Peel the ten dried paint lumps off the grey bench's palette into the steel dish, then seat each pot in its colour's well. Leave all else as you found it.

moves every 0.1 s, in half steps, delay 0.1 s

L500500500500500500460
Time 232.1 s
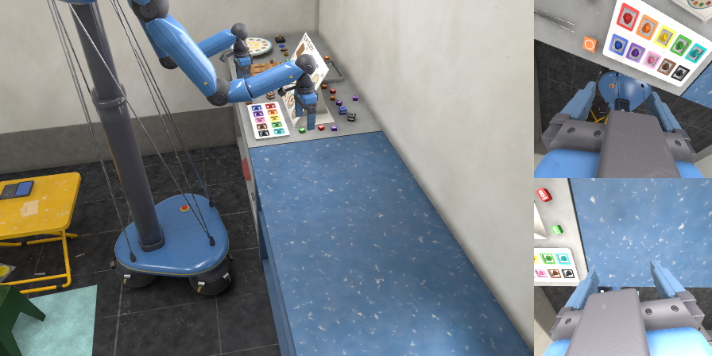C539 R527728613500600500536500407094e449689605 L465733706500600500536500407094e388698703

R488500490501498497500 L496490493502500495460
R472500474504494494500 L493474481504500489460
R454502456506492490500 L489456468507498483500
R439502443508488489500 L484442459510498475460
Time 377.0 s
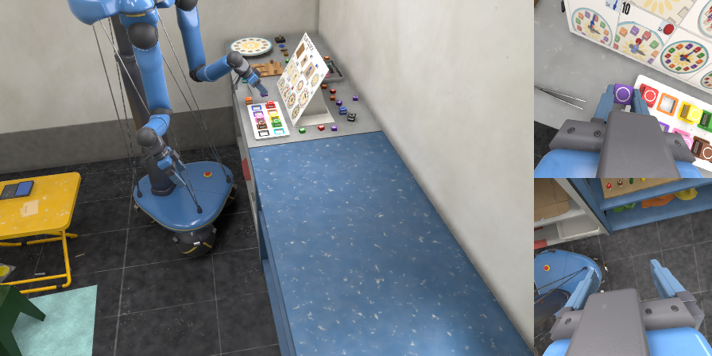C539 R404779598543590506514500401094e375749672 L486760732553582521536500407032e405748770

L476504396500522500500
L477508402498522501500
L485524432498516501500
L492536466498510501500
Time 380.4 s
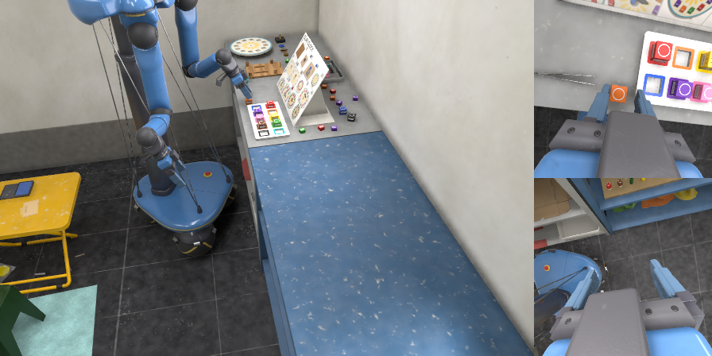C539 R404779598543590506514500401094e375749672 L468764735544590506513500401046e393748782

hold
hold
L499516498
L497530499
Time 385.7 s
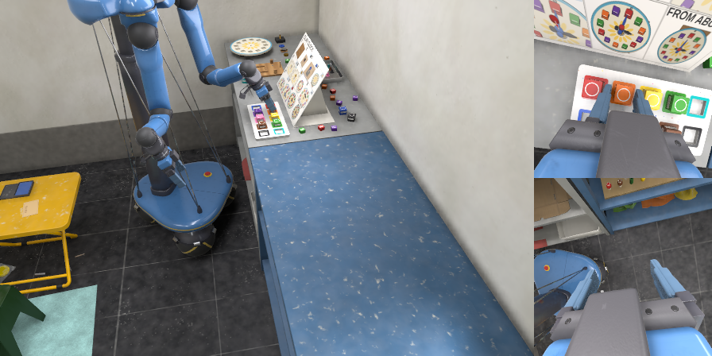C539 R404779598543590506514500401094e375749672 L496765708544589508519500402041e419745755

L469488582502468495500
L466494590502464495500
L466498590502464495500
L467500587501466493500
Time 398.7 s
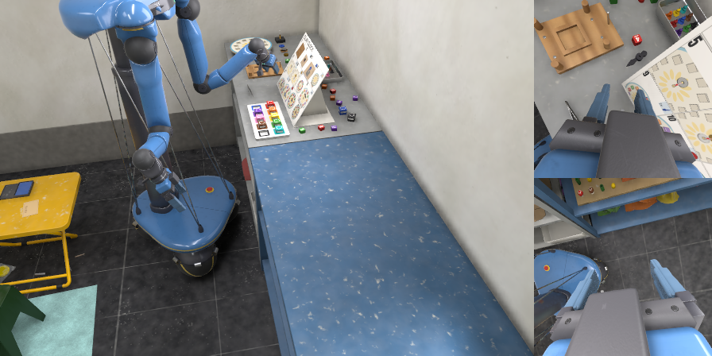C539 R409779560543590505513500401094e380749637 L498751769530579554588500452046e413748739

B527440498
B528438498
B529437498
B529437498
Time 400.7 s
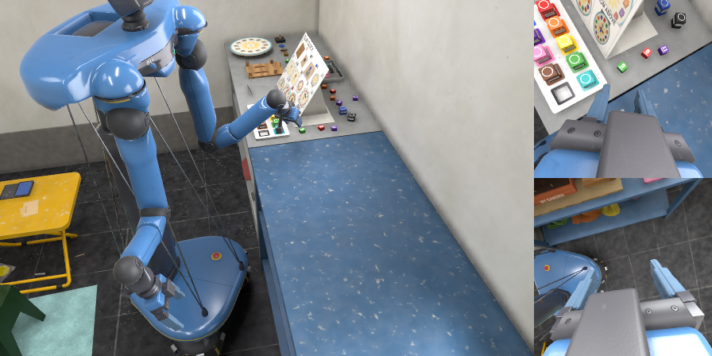C539 R425780442543590505510500401094e398749517 L519751648531579554587500450046e433748618

hold
hold
hold
hold
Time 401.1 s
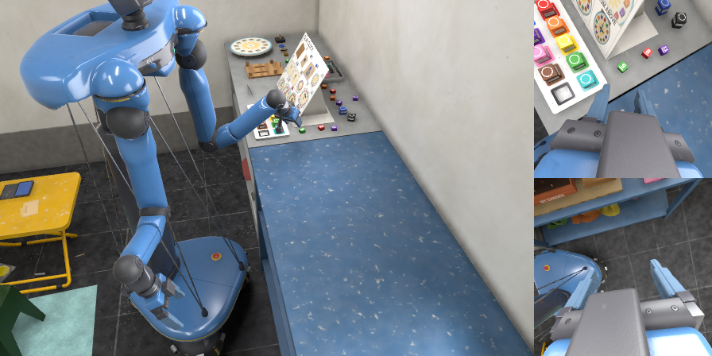C539 R425779442543590504510500401094e398749516 L518751649531579553587500450046e433748617

L521504506
L546510517500498500500
L570516526500496500500
L586520531500494500500
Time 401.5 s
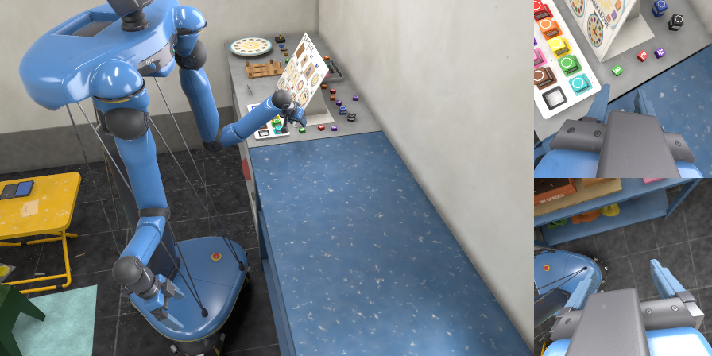C539 R424779442543590504510500401094e398749516 L525753651531579554587500451046e438748617

L592522533500494500500
L594520534500494500500
L594518537
L593518539499496498500
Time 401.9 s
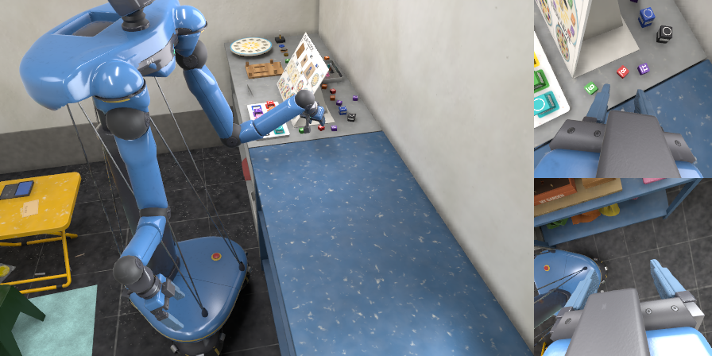C539 R425779442543590504510500401094e398749516 L546757658527579555589500455046e455744619

L591518545499494498500
L589514550500494500500
L585510556502496499500
L583506560502496499500
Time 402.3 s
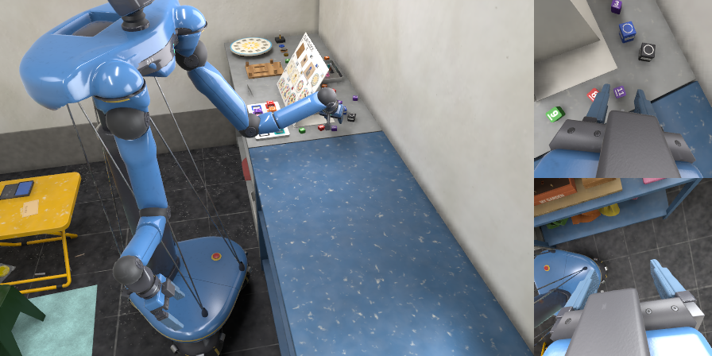C539 R425779442543590504510500401094e398749516 L566761669525579556591500459046e473736624

L578502569499494498500
L570500570499496498500
L555506558500498500500
L538510542500498500500
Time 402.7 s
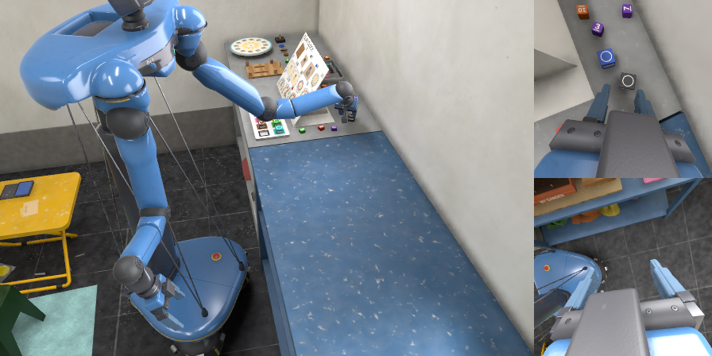C539 R425779442543590504510500401094e398749516 L582762684523579557593500463046e490723631

L519506522
L505502506
hold
hold
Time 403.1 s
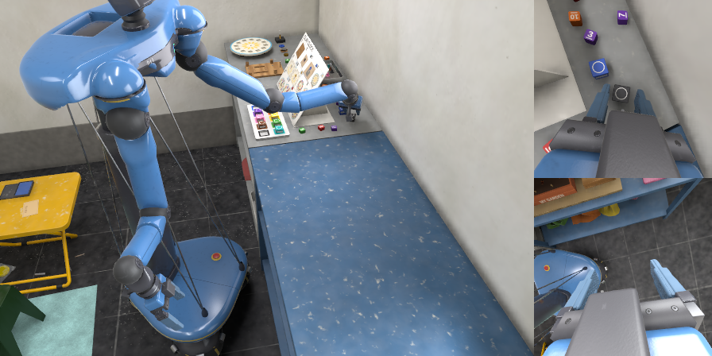C539 R425779442543590504510500401094e398749516 L586764688522579557593500463046e496716635

hold
hold
L501500502
hold
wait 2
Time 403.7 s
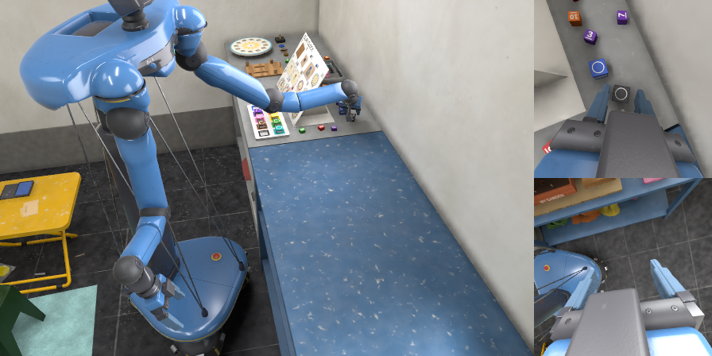C539 R425779442543590504510500401094e398749516 L586764688522579557593500463046e496716635

L499514503500502500500
L498530505500506500500
L497530504
L498518501500502500460
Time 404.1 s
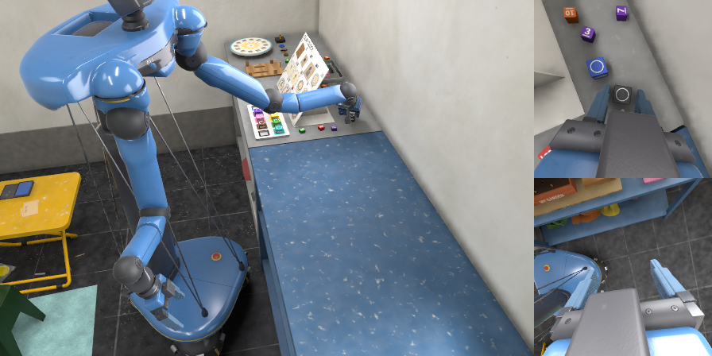C539 R425779442543590504510500401094e398749516 L586768689524579557592500461046e495716635

L500508500500500500460
L500504500500500500460
hold
L500500500500500500460
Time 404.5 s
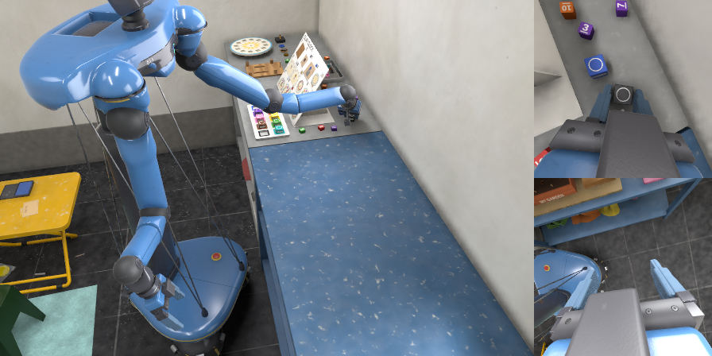C539 R425779442543590504510500401094e398749516 L586770689524579557592500461034e495716635

hold
hold
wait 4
L499480498
L496458495
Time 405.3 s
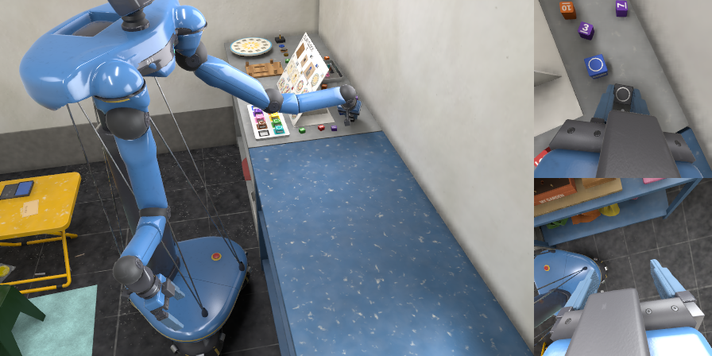C539 R425779442543590504510500401094e398749516 L586770689524579557592500461032e495716635

L479450475500494500500
L458452451500486500500
L437470439502484499500
L419490439502484499500
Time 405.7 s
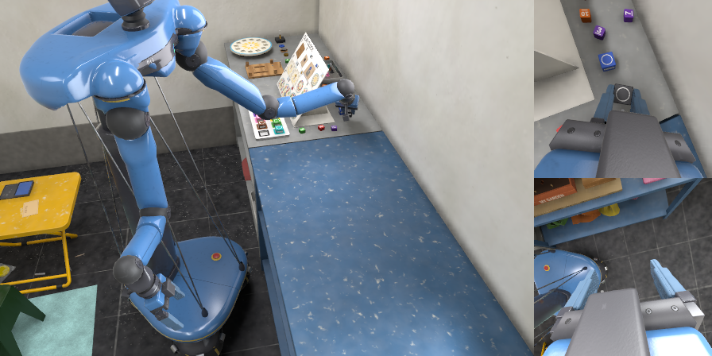C539 R425779442543590504510500401094e398749516 L580759682521579558594500466032e491721632

L405500451500484500500
L397500463501482502500
L393502472501482502500
L392502479500482500500
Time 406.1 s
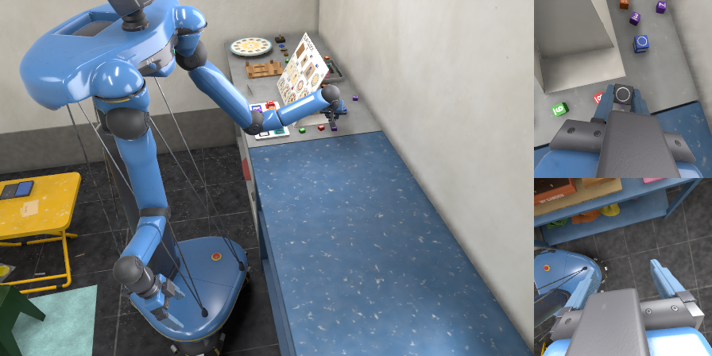C539 R425779442543590504510500401094e398749516 L559759671514578561598500478032e477734625

L393502481498484501500
L392502484501484502500
L391502486501482502500
L389502487501482502500
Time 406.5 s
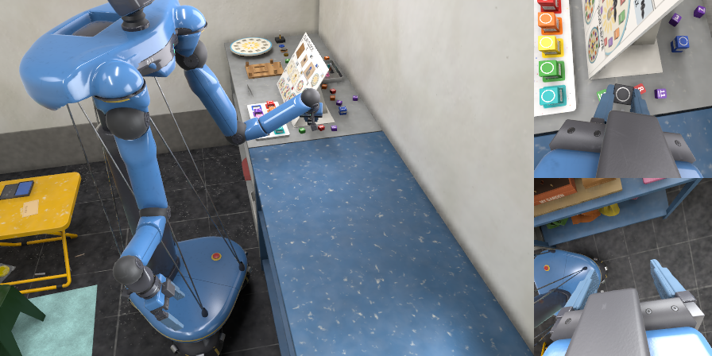C539 R425779442543590504510500401094e398749516 L535759667507579562599499490032e460743622

L390500489501484502500
L391500491500484500500
L390500494502482499500
L391502495502482499500
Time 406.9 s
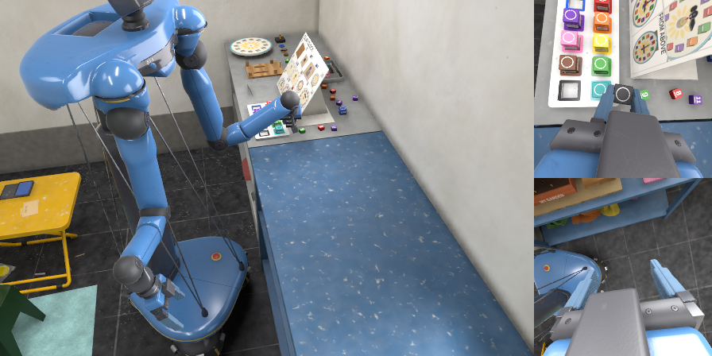C539 R425779442543590504510500401094e398749516 L511759664500578562600499501032e442747619

L392504497502484499500
L399510498502484499500
L430524498501488502500
L464536500497492504500
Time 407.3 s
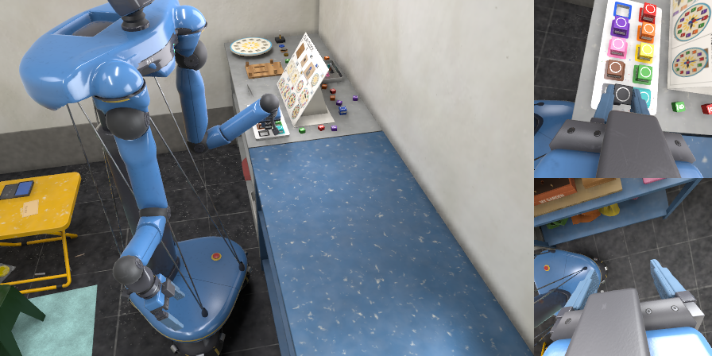C539 R425779442543590504510500401094e398749516 L488761663493578562599498513032e422748617

L488526499497496504500
hold
L500500500
hold
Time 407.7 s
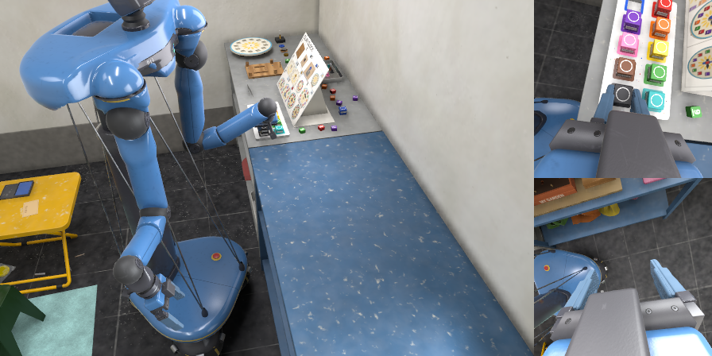C539 R425779442543590504510500401094e398749516 L486765663490578561599500516032e418748616

hold
hold
L500504500
L500508500
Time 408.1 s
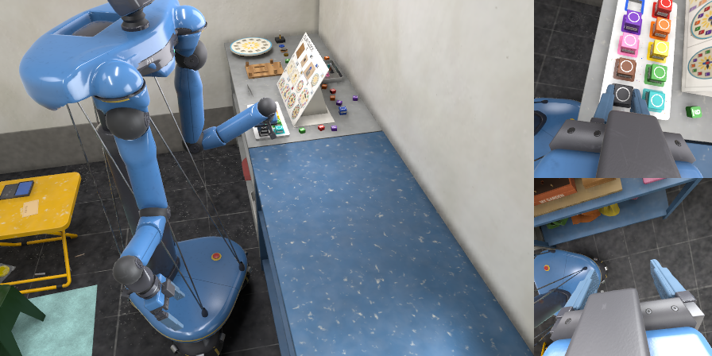C539 R425779442543590504510500401094e398749516 L486765663490578561599500516032e418748616

L500510500
L499510498
L499512498
L500512500
